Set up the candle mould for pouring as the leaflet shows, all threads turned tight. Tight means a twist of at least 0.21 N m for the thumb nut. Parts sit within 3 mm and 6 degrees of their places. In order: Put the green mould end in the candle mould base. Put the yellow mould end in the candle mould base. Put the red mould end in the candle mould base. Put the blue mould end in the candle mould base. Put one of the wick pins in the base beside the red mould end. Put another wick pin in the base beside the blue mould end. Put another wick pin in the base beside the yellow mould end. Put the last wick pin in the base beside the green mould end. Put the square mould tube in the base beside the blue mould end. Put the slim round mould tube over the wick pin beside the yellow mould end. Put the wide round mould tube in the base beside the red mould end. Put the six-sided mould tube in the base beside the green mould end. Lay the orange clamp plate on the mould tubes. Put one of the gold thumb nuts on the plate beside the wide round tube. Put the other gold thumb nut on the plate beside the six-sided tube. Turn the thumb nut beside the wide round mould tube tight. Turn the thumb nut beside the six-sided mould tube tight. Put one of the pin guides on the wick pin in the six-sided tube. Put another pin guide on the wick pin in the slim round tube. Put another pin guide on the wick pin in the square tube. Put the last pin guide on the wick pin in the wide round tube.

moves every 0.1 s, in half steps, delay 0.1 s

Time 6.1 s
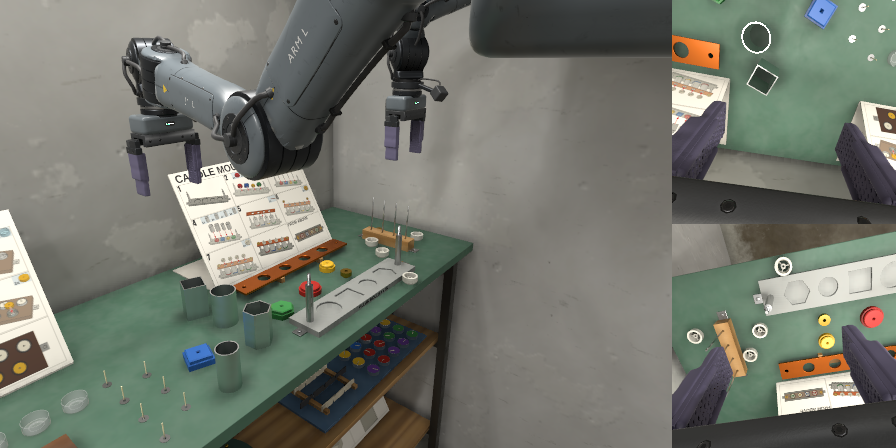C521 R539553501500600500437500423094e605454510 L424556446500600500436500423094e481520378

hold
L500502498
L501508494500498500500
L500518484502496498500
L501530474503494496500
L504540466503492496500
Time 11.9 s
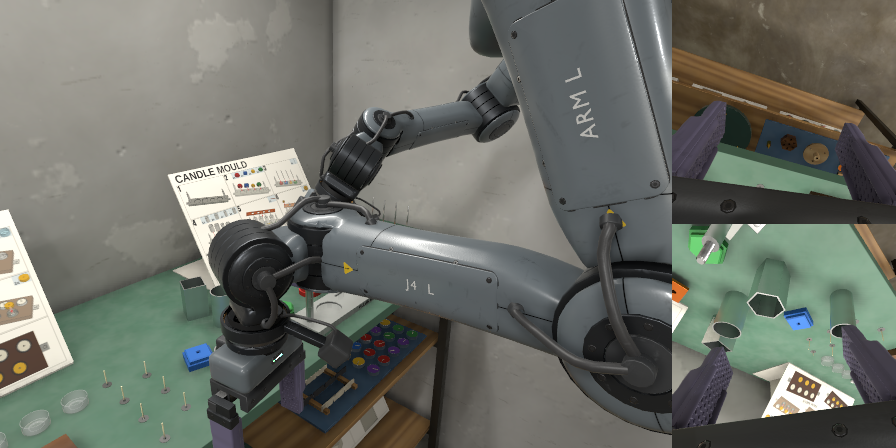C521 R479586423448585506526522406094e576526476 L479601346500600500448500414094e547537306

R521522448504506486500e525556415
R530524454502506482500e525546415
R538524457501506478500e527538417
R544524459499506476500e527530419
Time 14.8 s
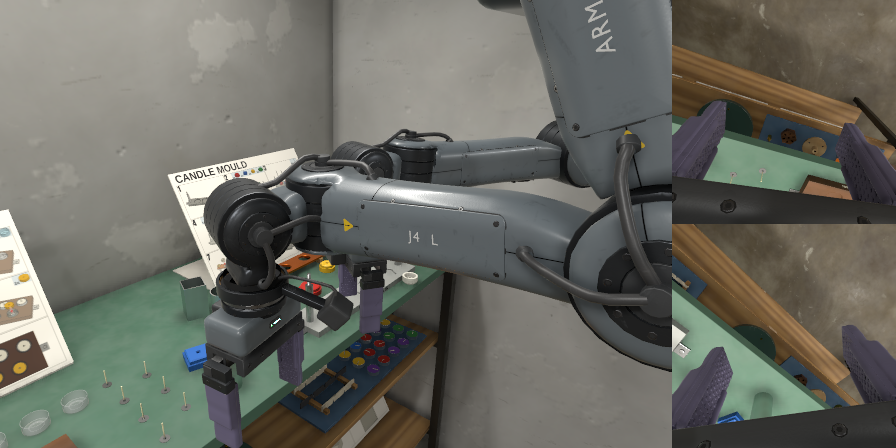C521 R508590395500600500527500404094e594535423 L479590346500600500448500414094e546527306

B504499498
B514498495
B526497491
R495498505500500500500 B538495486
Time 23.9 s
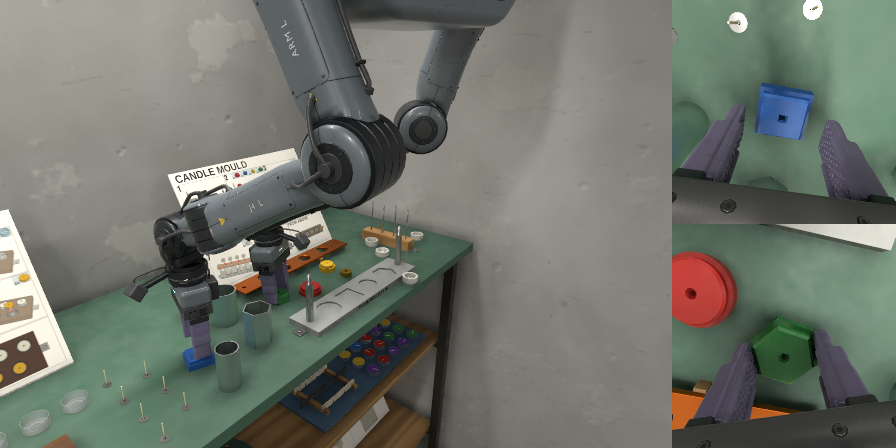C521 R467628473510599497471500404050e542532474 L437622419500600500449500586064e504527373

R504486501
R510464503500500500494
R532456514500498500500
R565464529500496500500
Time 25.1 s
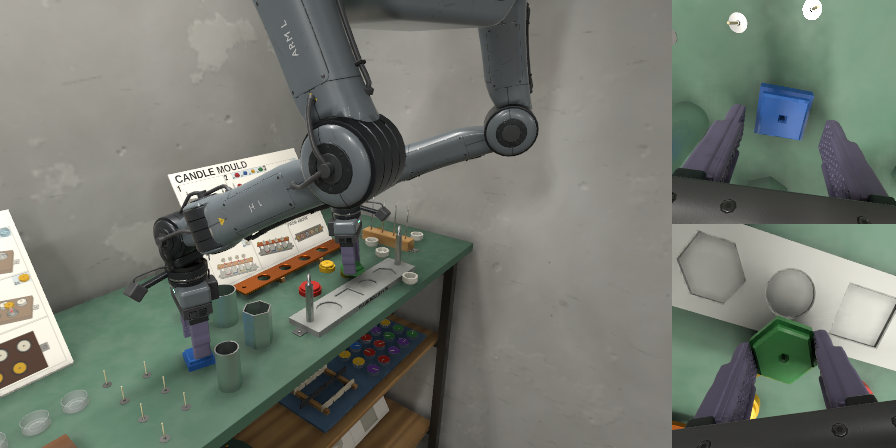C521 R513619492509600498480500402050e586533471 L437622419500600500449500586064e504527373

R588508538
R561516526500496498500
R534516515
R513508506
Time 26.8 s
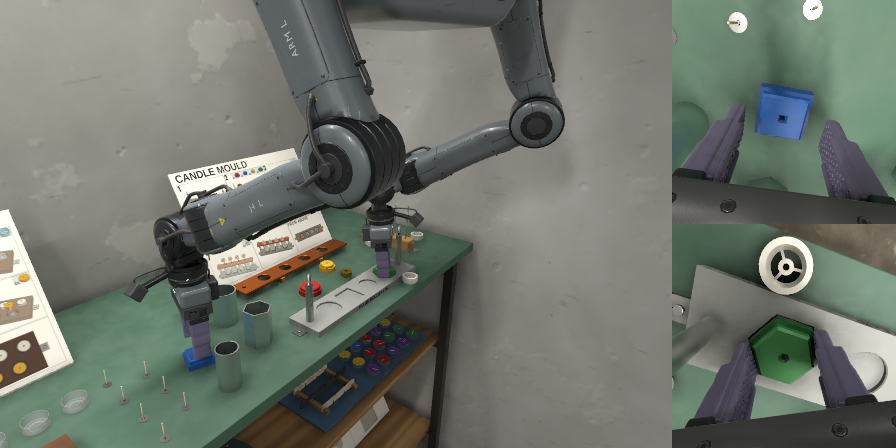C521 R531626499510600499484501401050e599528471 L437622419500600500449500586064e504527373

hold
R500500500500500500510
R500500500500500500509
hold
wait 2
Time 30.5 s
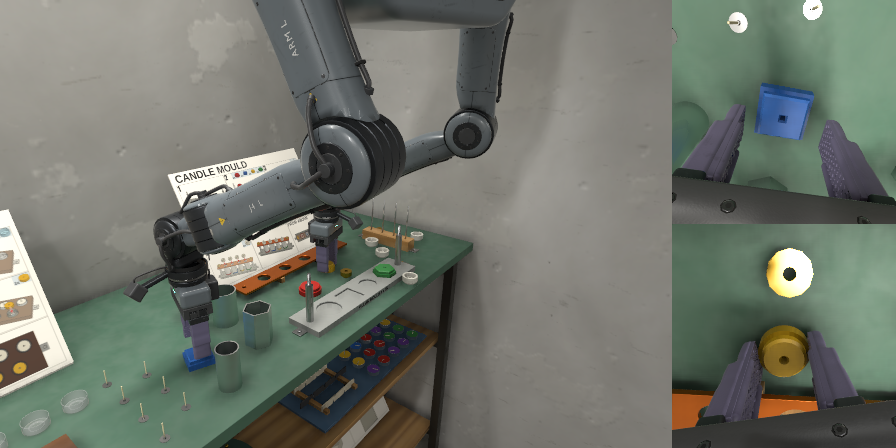C521 R494629510500600500459500409041e569535478 L437622419500600500449500586064e504527373

R502496498
R509476491500500500495
R521456479
R547460452
R573474425
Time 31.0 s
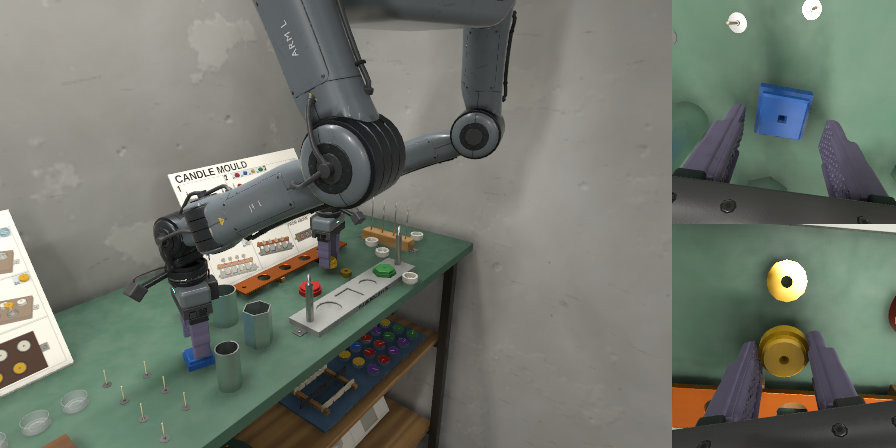C521 R497623508500600500459500409040e573535475 L436622419500600500449500586064e504527373

R586490413
R582502416
R563512434
R542518457
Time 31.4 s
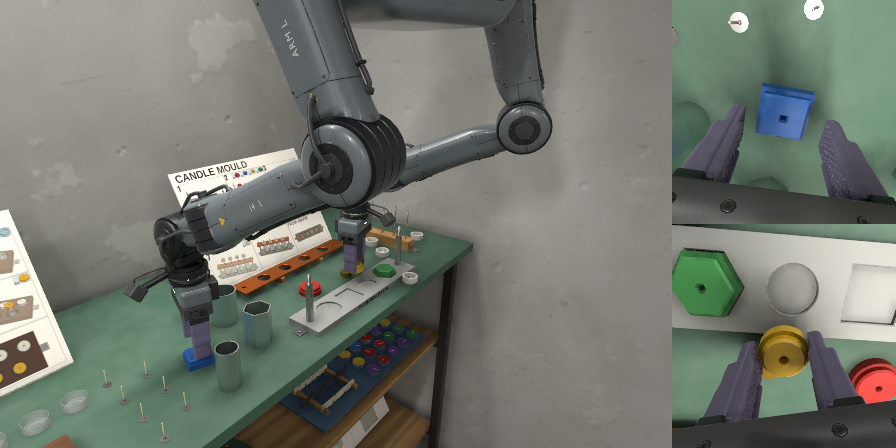C521 R513620491500600500459500409040e594530468 L437622419500600500449500586064e504527373

R521512481
R505504493
hold
hold
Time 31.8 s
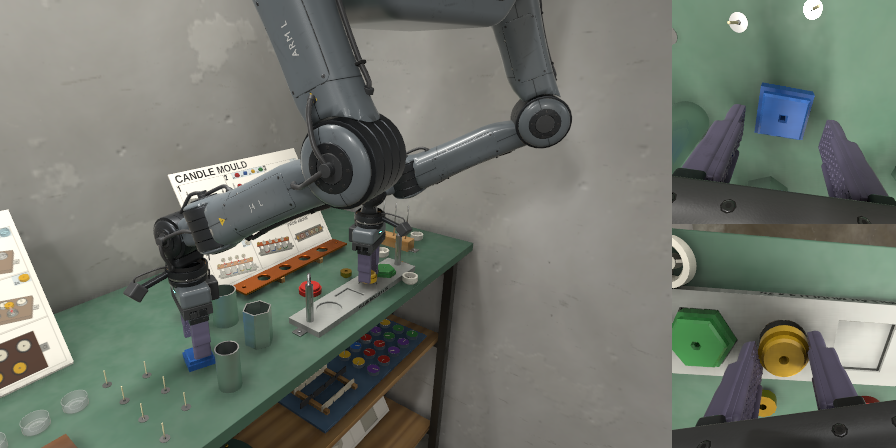C521 R519623485500600500459500409040e599528468 L437622419500600500449500586064e504527373

hold
hold
R500500502
R499500504
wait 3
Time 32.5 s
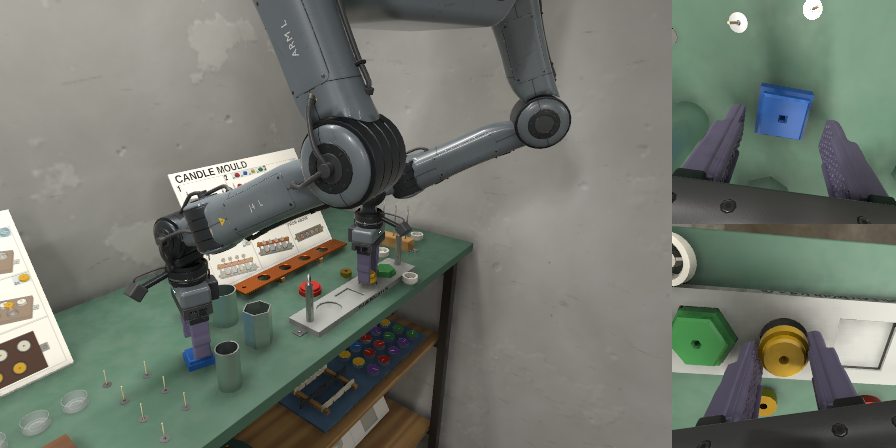C521 R519623485500600500459500409040e599528468 L437622419500600500449500586064e504527373

R500508500
R500514500
R500516500
R500516500
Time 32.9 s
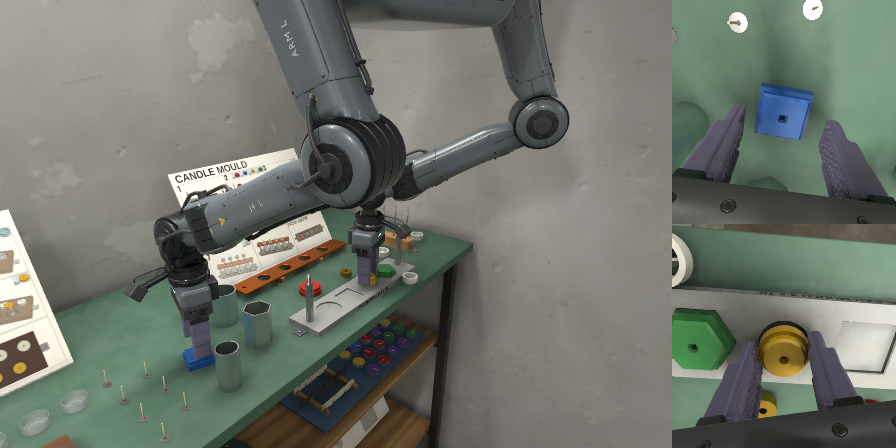C521 R519624485500600500459500409040e598529468 L437622419500600500449500586064e504527373

R500510500
hold
hold
R500502500502500500510
hold
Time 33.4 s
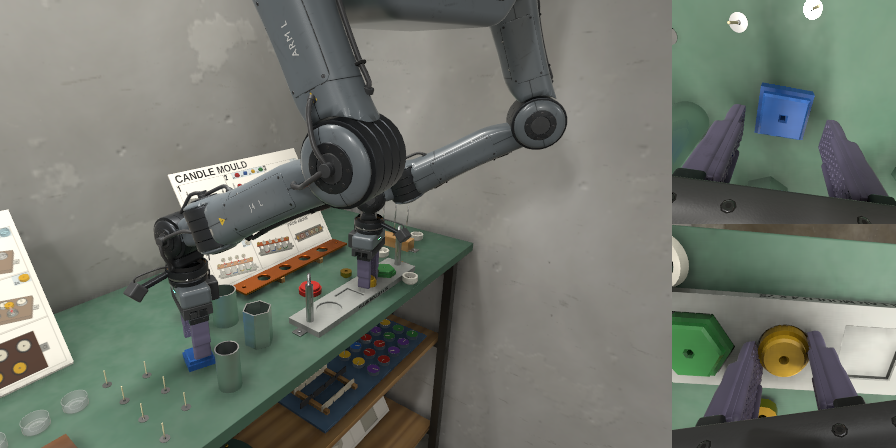C521 R519626485500600500459500409040e597529468 L437622419500600500449500586064e504527373

hold
hold
hold
hold
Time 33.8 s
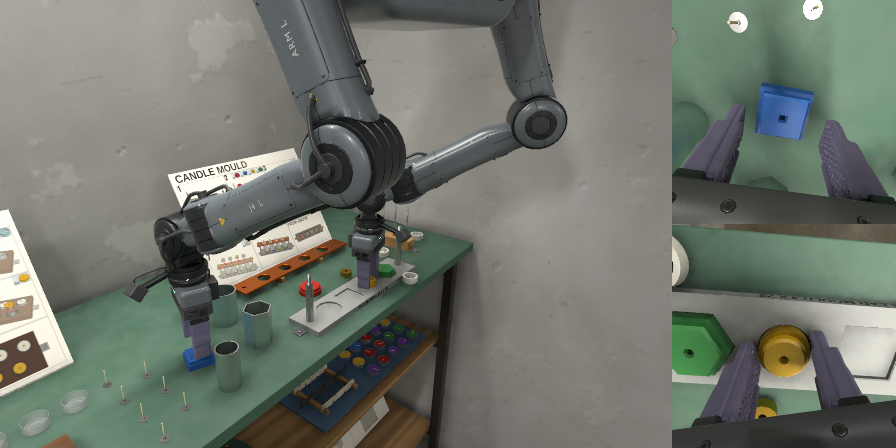C521 R519627485500600500459500409050e597529469 L437622419500600500449500586064e504527373

R500490502
R500476500
R488472498500498500520
R466480496498494500500
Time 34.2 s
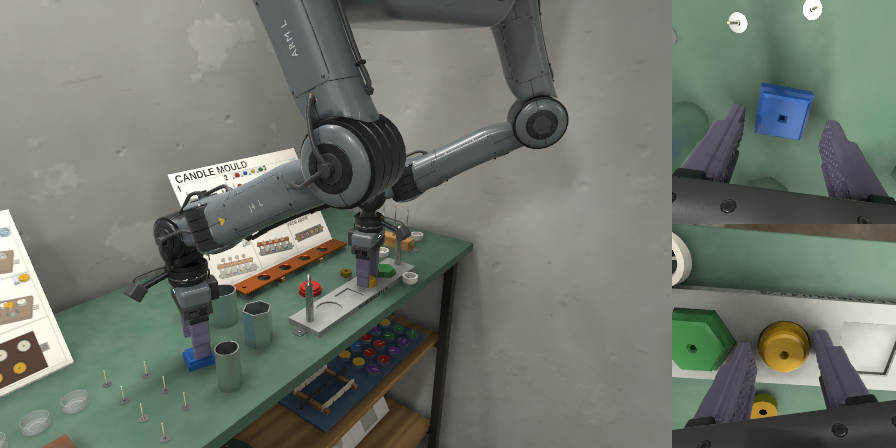C521 R519624485500600501459500409050e598529469 L437622419500600500449500586064e504527373

R434488493500488500500
R409494488500480500500
R397496486500476500500
R393498486500476500500
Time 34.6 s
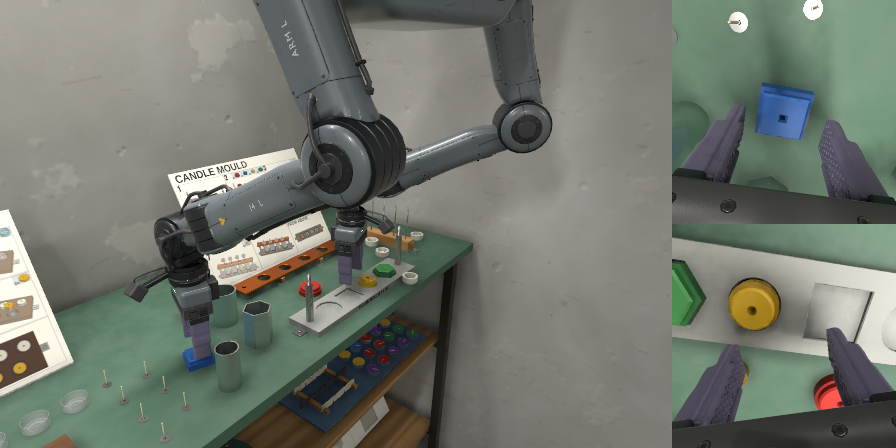C521 R506621484500600500468500405070e589532471 L437622419500600500449500586064e504527373

R409502488500480500500
R433506491500486500500
R462506495500492500500
R486502498
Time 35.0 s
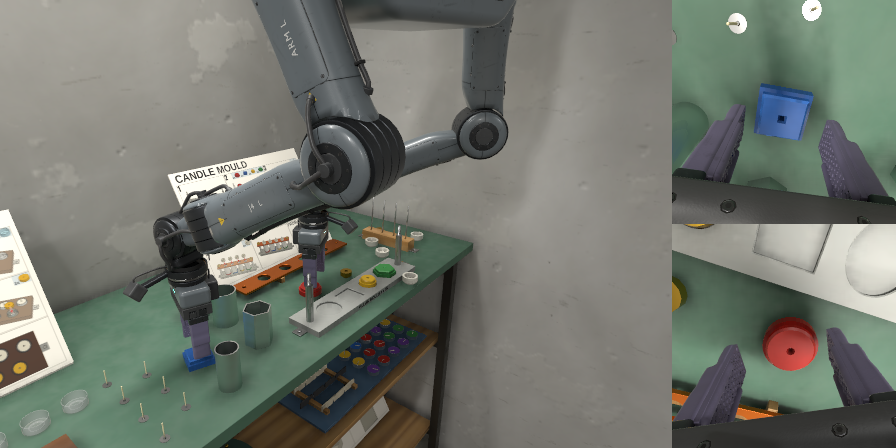C521 R486622481500600501482501402070e571535475 L436622419500600500449500586064e504527373

hold
hold
R500500500
R500508500 L500508500
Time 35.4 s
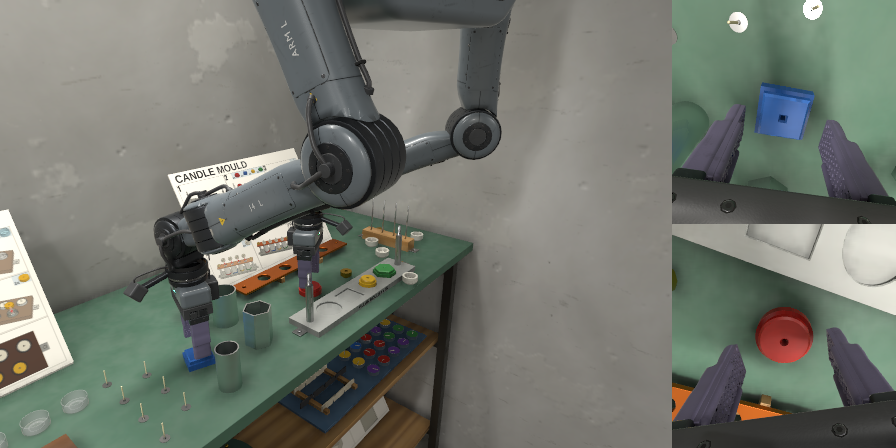C521 R485622481500600500483500401070e569535475 L437622419500600500449500586064e504527373

R502524500 L502522498
R502530500 L500530498
R500528500 L500528498
R500520500 L500520500
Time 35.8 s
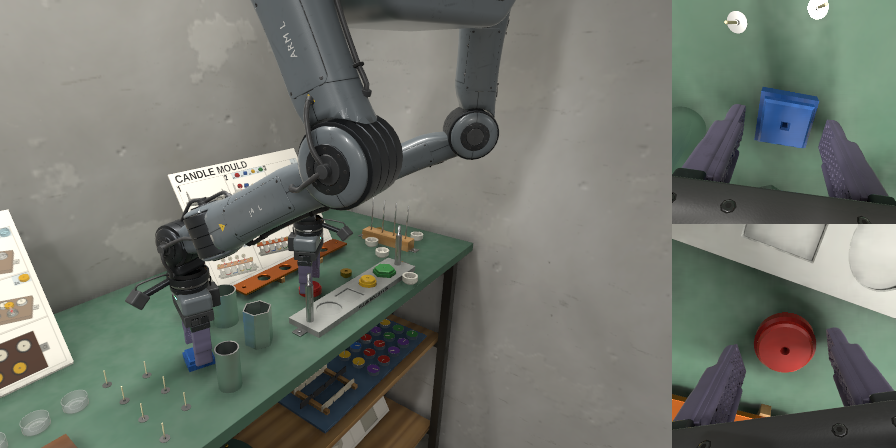C521 R485626481500600500483500401070e568535476 L437626418500600500449500586064e503527374

hold
hold
R500500500
hold
R500500500498500500478
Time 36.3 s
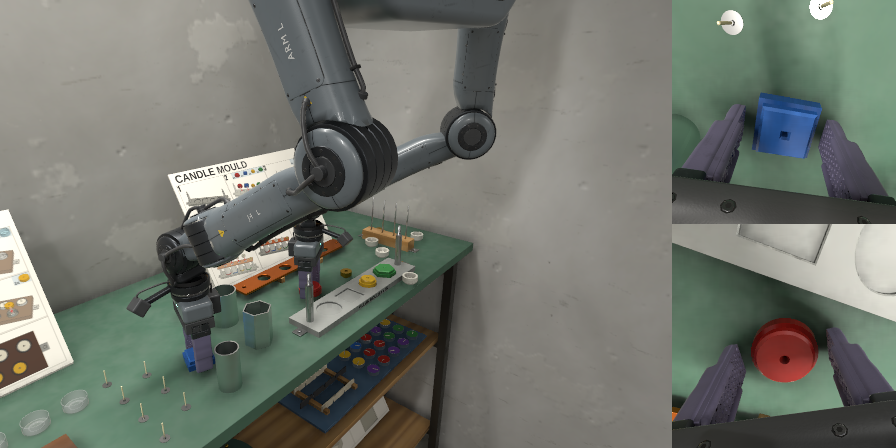C521 R485629481500600500483500401070e567535476 L437628418500600500449500586064e502528375

hold
hold
hold
hold
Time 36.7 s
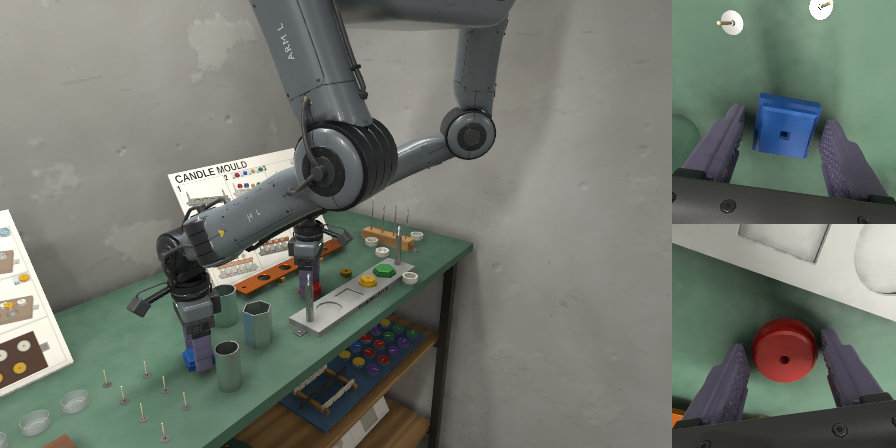C521 R485629481500600500483500401055e567535476 L437628418500600500449500586064e502528375

hold
R503488496500496500500
R506468489500492500495
R511460475500478500500
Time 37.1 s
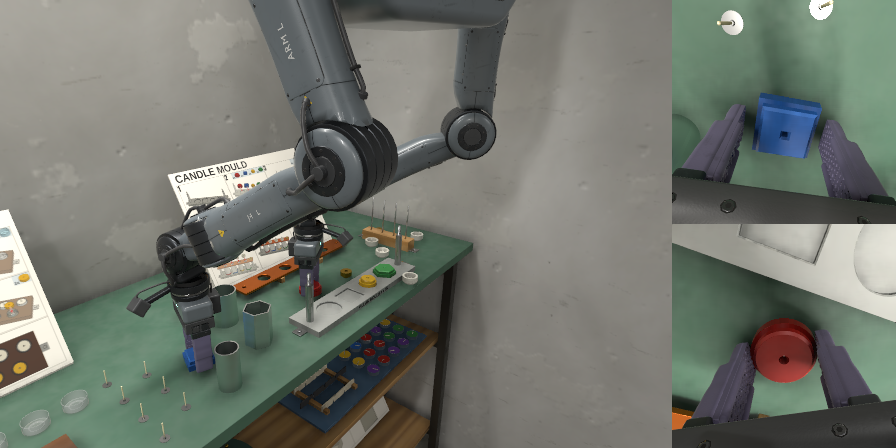C521 R485628481500600500485499401052e567535476 L437628418500600500449500586064e502528375

R520464458500458500500
R525474447500446500500
R527484445500440500500
R528492443500440500500
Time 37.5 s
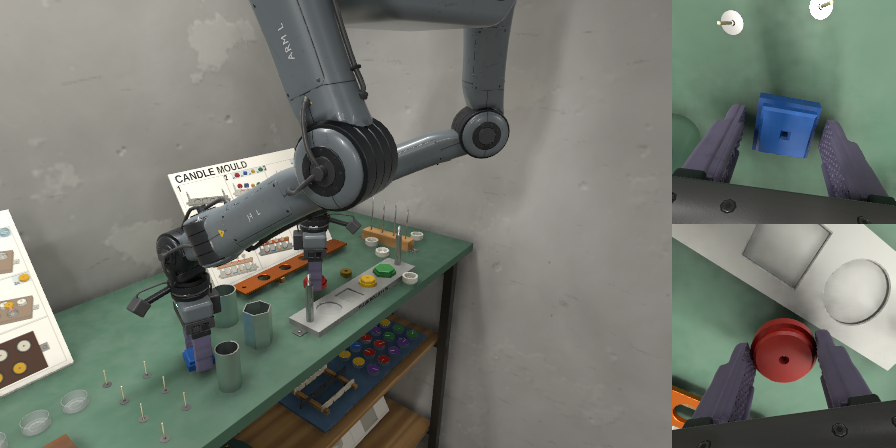C521 R489620472500600500513500401052e574535477 L437628418500600500449500586064e502528375

R528498443500442500500
R525510449500452500500
R519522462500470500500
R511520479500484500500
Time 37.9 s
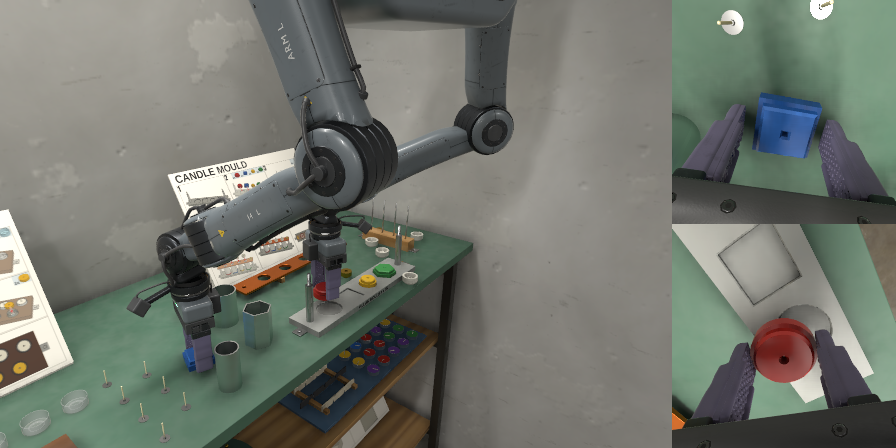C521 R495620460500600500553500415052e576534483 L437628418500600500449500586064e502528375

R505510493
hold
R500500500
hold
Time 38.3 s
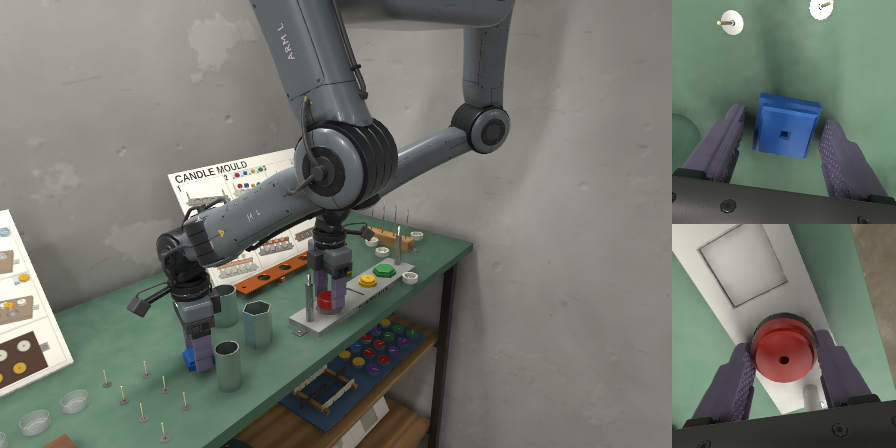C521 R496623458500600500559500419052e576534484 L437628418500600500449500586064e502528375

hold
R498508500
R498516500498500500500
R498516500
R500514500
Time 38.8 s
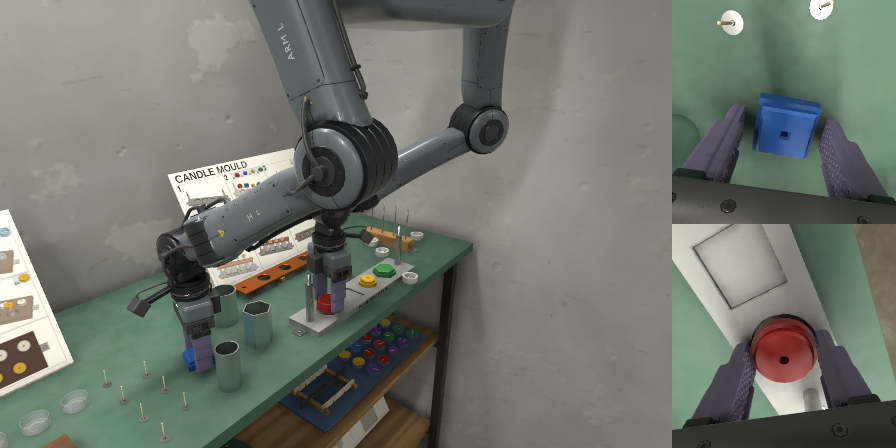C521 R496625458500600499558500419052e575534484 L437628418500600500449500586064e502528375

R500510500
hold
hold
R500500500500502500510 L500500500500500500478
hold
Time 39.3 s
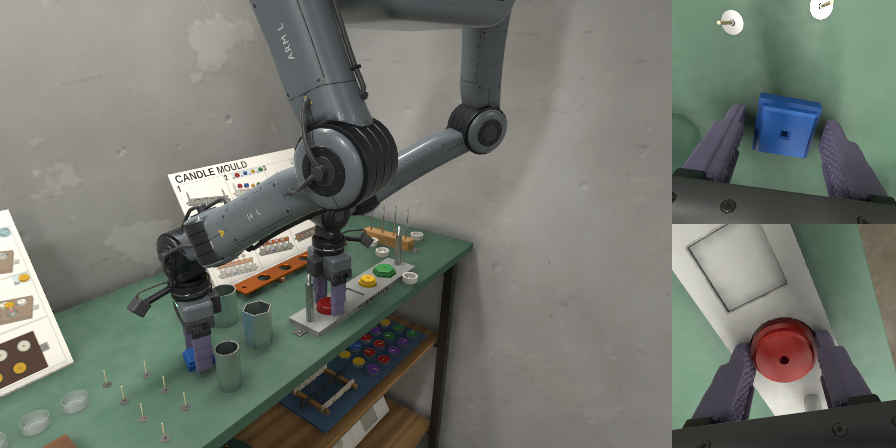C521 R496626457500600499559500419052e574534484 L437628418500600500449500586064e502528375

R500500500500500500500
hold
hold
hold
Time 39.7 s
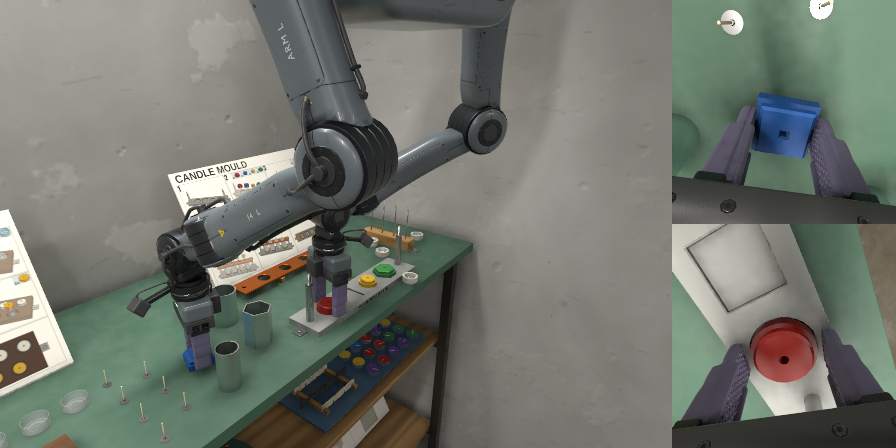C521 R496626457500600499558500419062e574534484 L437628418500600500449500586047e502528375

R502486502 L500486500
R503460504 L500458502498500500494
R517442524500508500460 L505426507
R536440559500522500460 L512400514500498500500
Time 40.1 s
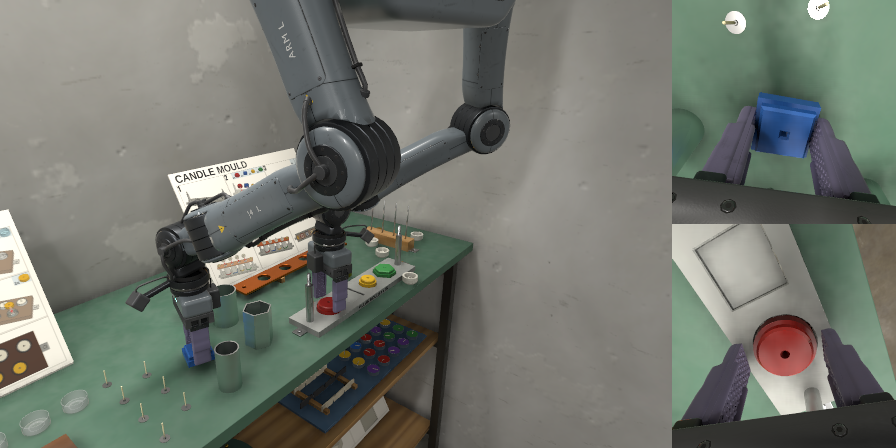C521 R496622458500600499558500419062e576534483 L437624418500600500449500586047e503527373

R555448590500536500460 L526406530500494500500
R563460603500542498462 L540434548500492500500
R564470607500546498500 L556468566500490500500
R566474610500550500500 L572494582500488498500
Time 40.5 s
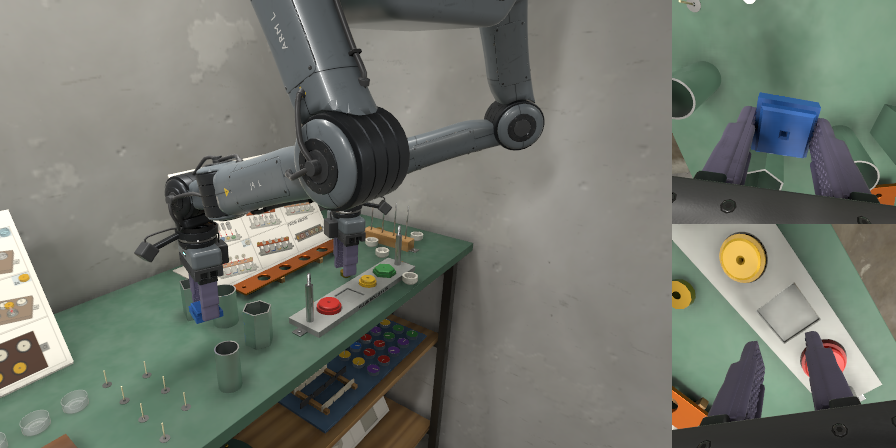C521 R507611475500600499538499407030e592531477 L442606425499600500446500584047e502524362

R566474612500550500500 L583508588500488498500e432522509
R566472612502552498500 L589510587502486500500e437526530
R566474610502552498500 L594510583500486500500e444526543
R568474610500552500500 L597510577500486498500e456526557
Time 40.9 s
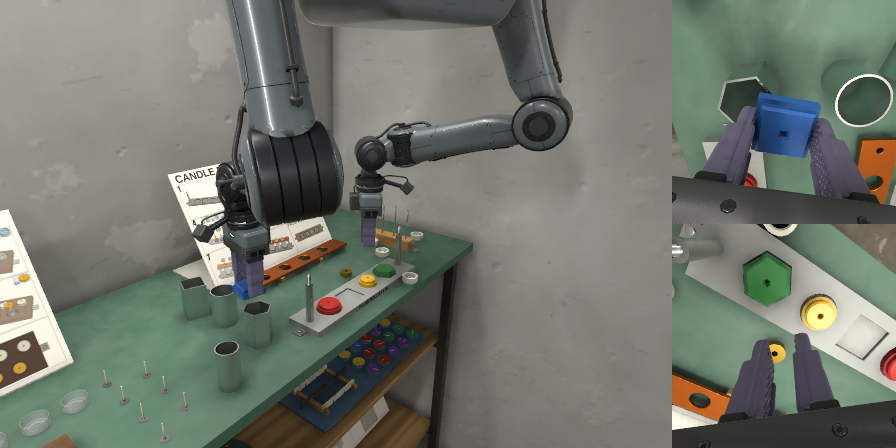C521 R521605499499600499500499400020e596528459 L460606443499600500438500578047e486529362

R568474612500552500500 L599508574500486498500e479522566
R566474610500550498500 L606508567500486498500e497516570
R566472610502548498500 L611508563500488500500e515510573
R564474607500544498500 L612510555500488500500e531506571
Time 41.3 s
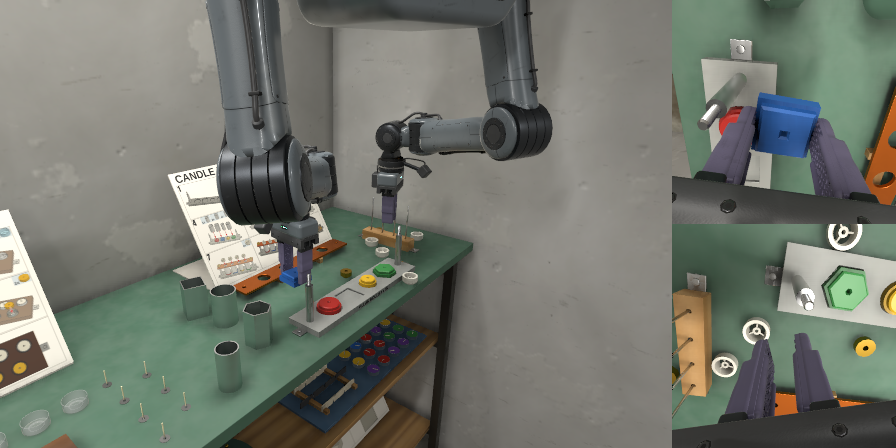C521 R535600520499600499467499406020e576531447 L479608457500600500431500572047e479534376

R556480594500536498500 L605522548500488498500
R541488572500526498500 L588542540500490500500
R526494546500516498500 L561554526500494500500
L531558512e538492519
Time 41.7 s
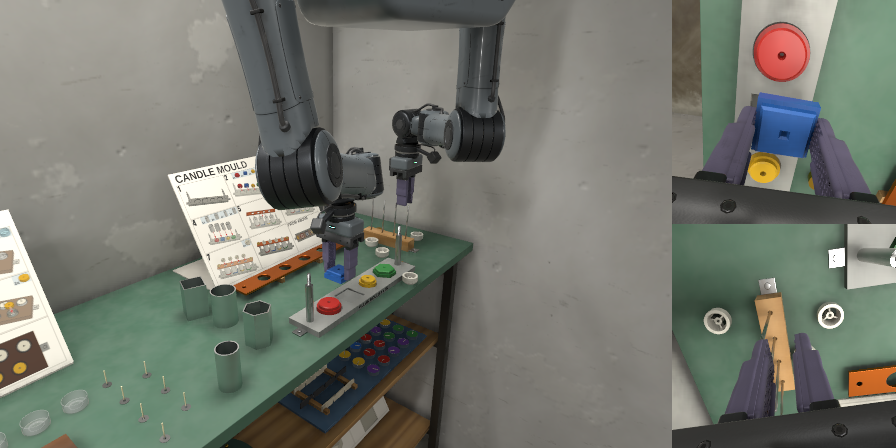C521 R549595543500600499439499421020e563534457 L504614470499600499424500565047e490533391

L510544501502500498500e512498504
R496500499 L501520496
hold
hold
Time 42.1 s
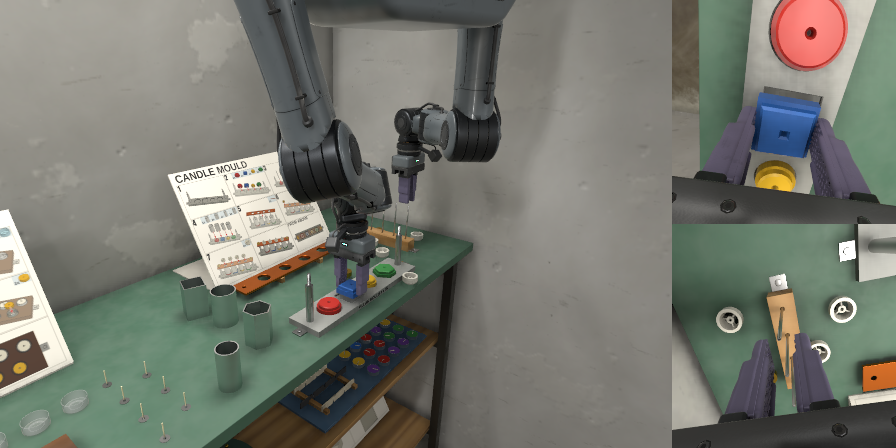C521 R550595545500600499437499423020e563534459 L509623471500600500423500564047e495532393

R500500500
hold
R500504500 L500500500
R504520497502500500500 L498506500
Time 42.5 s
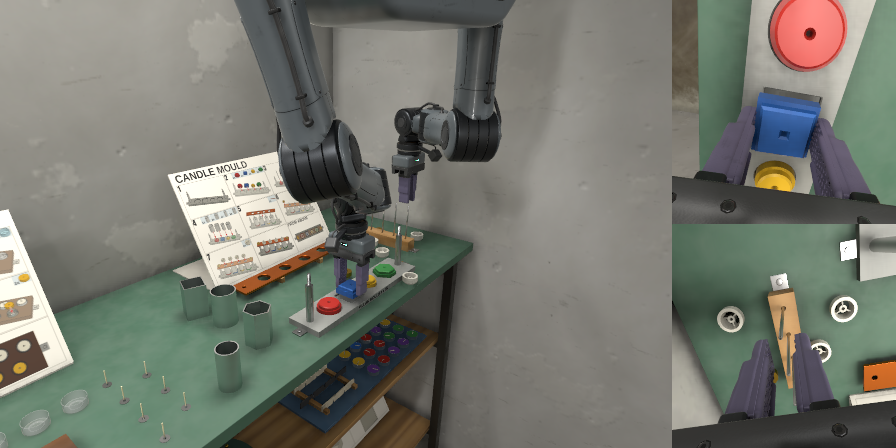C521 R550595545500600499437500423020e563534459 L508623471500600500423500564047e495532393

R507536495 L498514500e494502503
R507540495 L498516500500498500500e491502505
R500534498 L496514501e494502503
R500520500 L496510501
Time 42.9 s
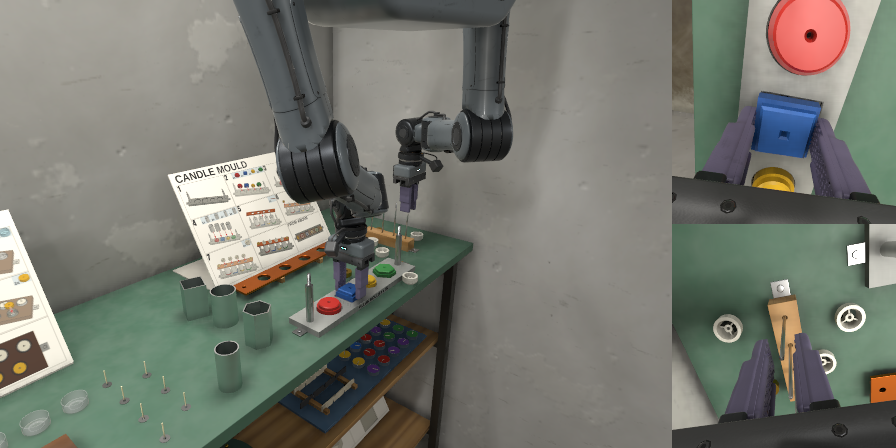C521 R551602544500600500436500423020e568534459 L508625471500600500422500563047e494532394

hold
L500502498
hold
L500502498500500500510
L500502498500500500509
hold
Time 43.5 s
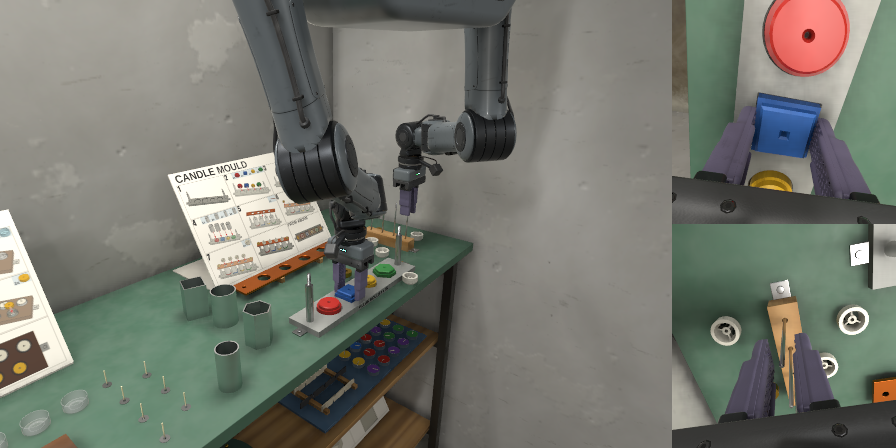C521 R551603544500600500437500423020e570534460 L508626471500600500422500563047e493533394

hold
hold
hold
L500496502
L498482502
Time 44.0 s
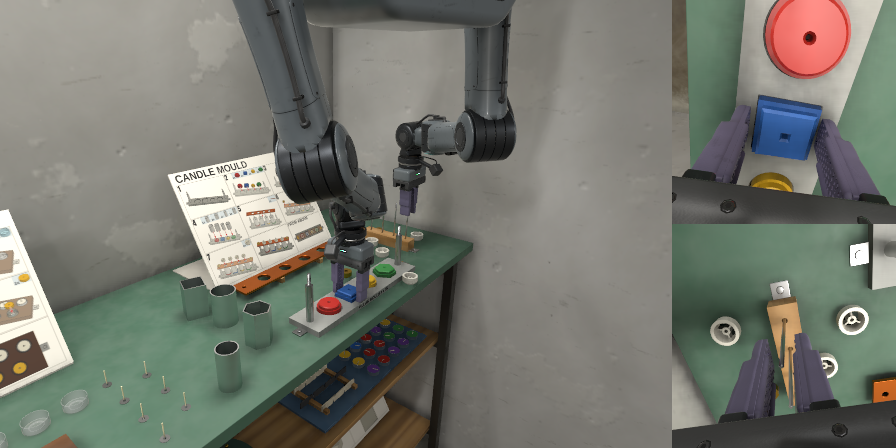C521 R551603544500600500437500423020e570534460 L508627471500600500422500563056e493533394

L490466499500502500506
L461464493500504500500
L429468489500508500500
L399470485500512500500
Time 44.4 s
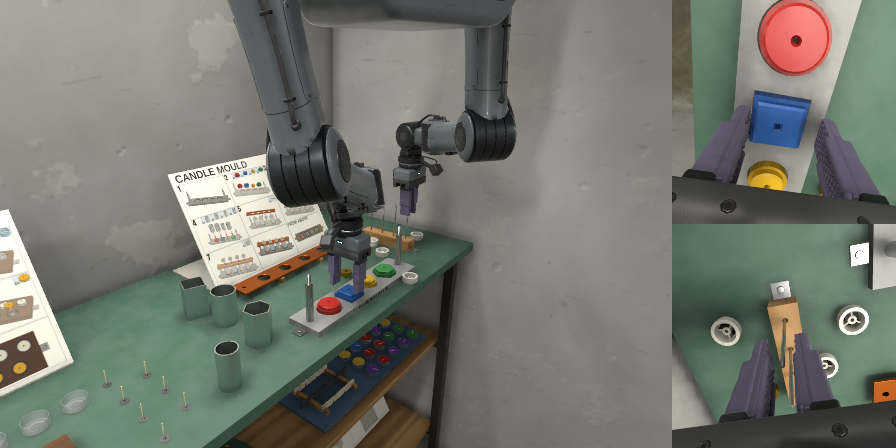C521 R552603544500600500437500423020e570534460 L504621471500600500423500564056e489534391

L381472482500516500500
L375474481500518500500
L376476479498518500500
R500500500 L376476479498518500500
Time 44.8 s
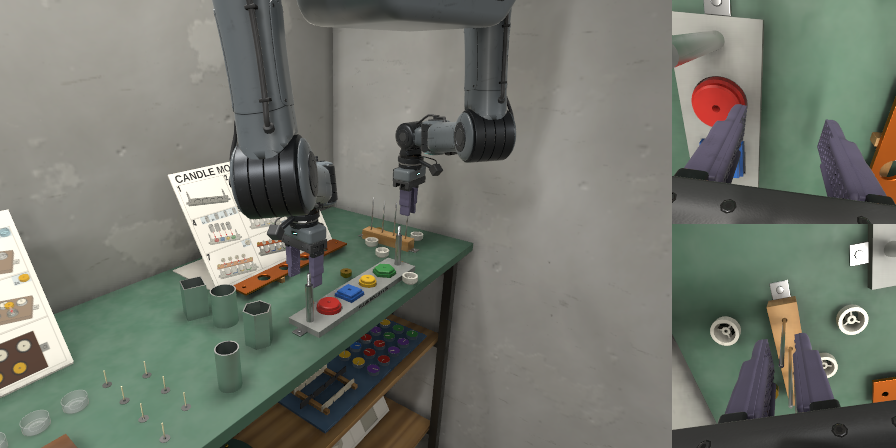C521 R551603544500600500437500423020e570534460 L479614467500600500431500573062e480534382

L375474481500518502500
L375474481500518502500
L376476479500518500500
L375480481500516500500
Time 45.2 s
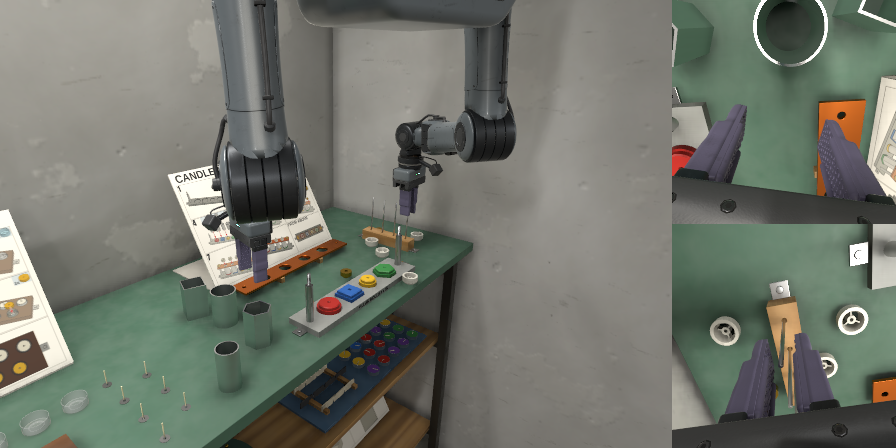C521 R551603544500600500437500423020e570534460 L452608463500600500442500582062e477534379

L382488480500514500500
L409502486500510500500
L441514490500506502500
L472514496500502502500
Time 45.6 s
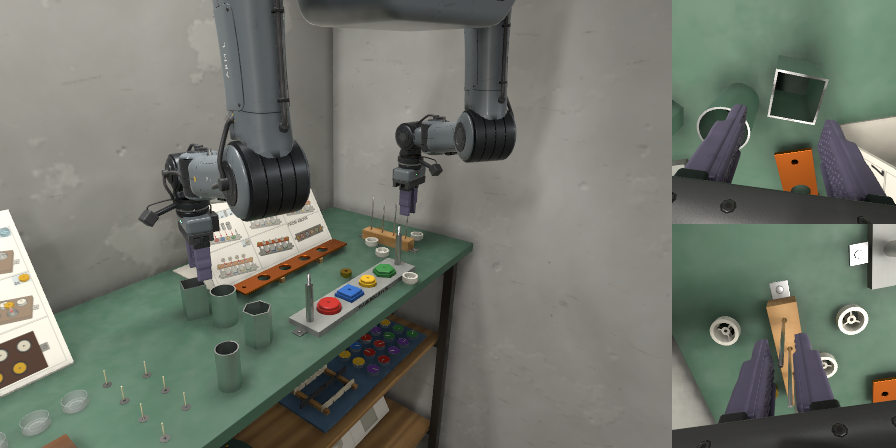C521 R551603544500600500437500423020e570534460 L427606459501600500452500587062e477535385

L492506499
L500500500
hold
R500500500500500500480
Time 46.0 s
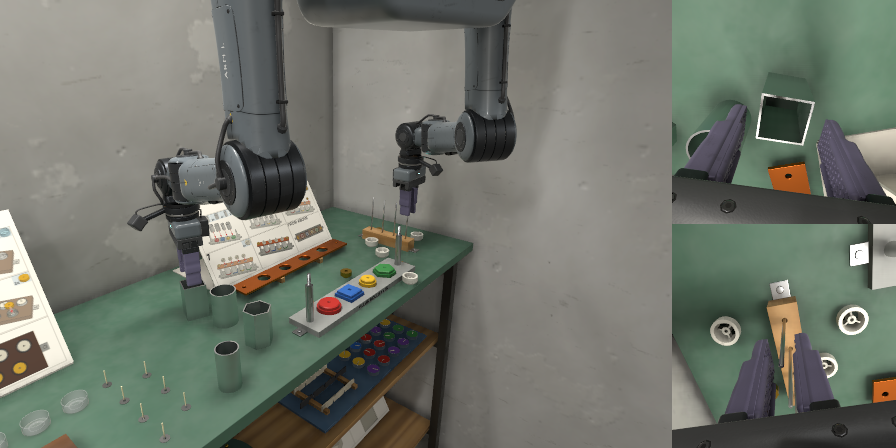C521 R551603544500600500437500423020e570534460 L423608458500600500452500588062e476535386

hold
hold
hold
hold
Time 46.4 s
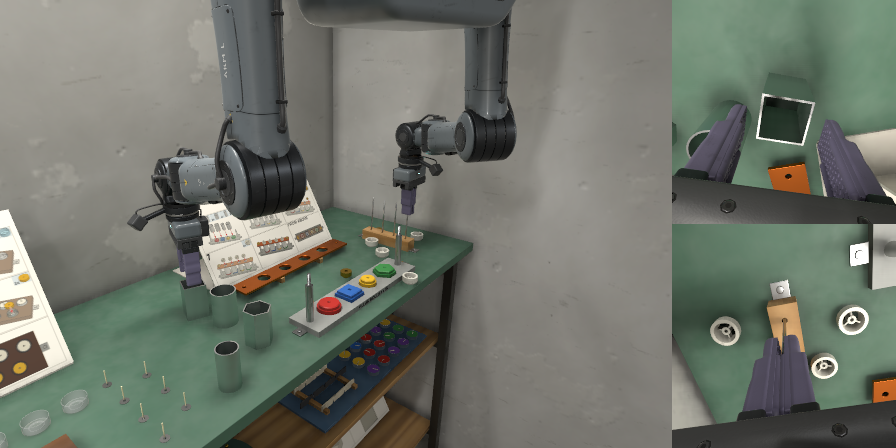C521 R551603544500600500437500423003e570534460 L423608458500600500452500588062e475535386

hold
R500496500
R500476500
R500460500
R498472500
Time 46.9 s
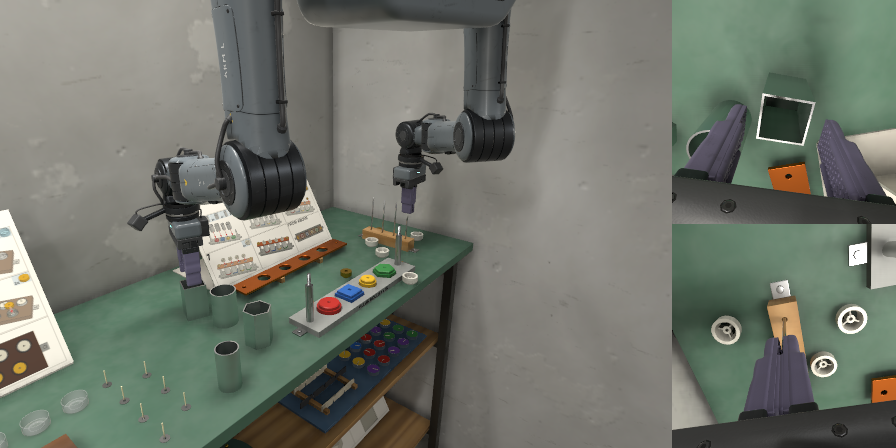C521 R551601544500600500437500423003e568534459 L423608458500600500452500588062e475535386

R500490500500500500500
hold
hold
R492490487
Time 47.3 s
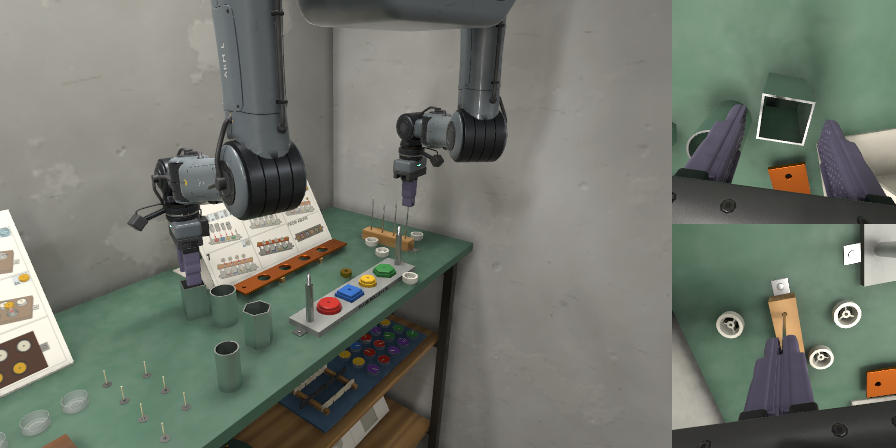C521 R551597544500600500437500423003e565534458 L423608458500600500452500588062e475535386

R485482476
R488488482
hold
R500500500
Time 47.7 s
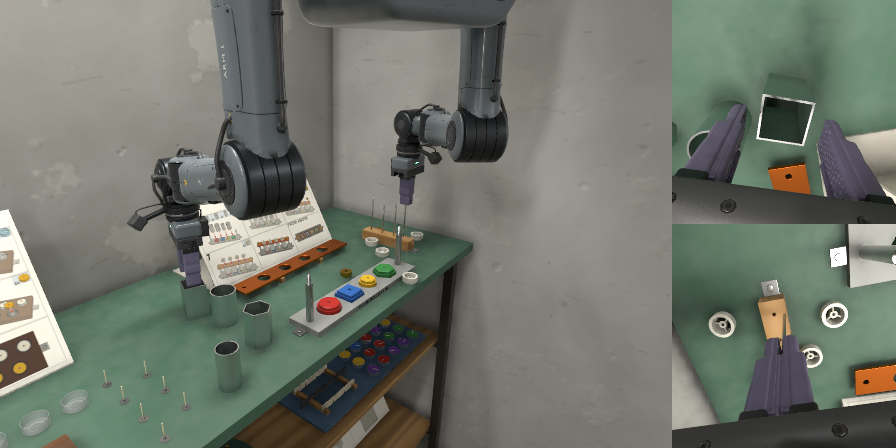C521 R549595541500600500437500423003e565534455 L423608458500600500452500588062e475535386

hold
R495500493
R475496460
R452494423
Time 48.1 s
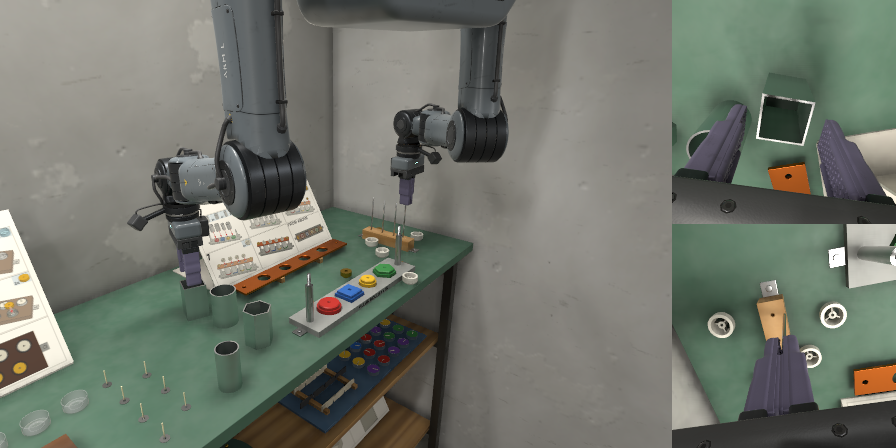C521 R549595541500600500437500423003e565534455 L423608458500600500452500588062e475535386

R439498401
R437500399498500500500
R435500401
R433500398
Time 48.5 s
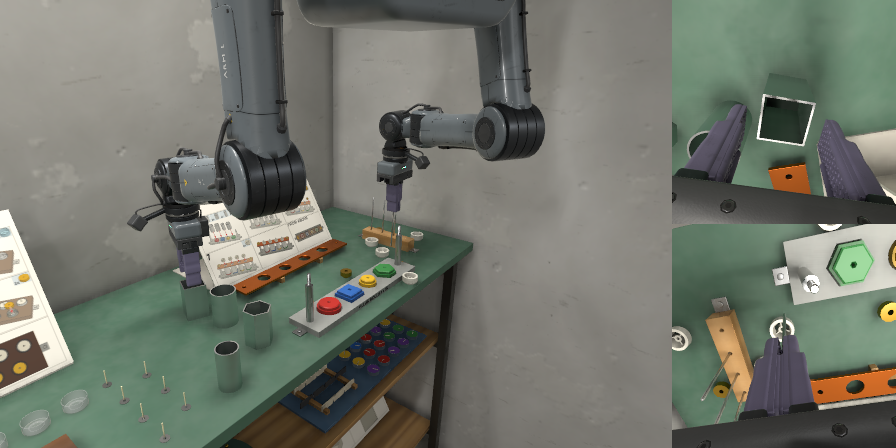C521 R536594521501600500436500423003e577530444 L423608458500600500452500588062e475535386

R435500397
R433500394498500500500
R433502394
R433502396
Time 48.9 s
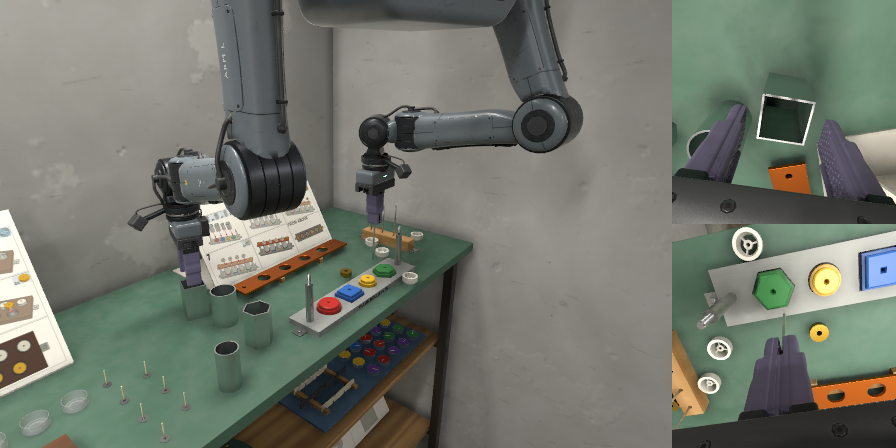C521 R522594498501600499436500423003e595527450 L424608458500600500452500588062e475535386

R435500397498500500500
R435500397
R435502401498500500500
R440504407
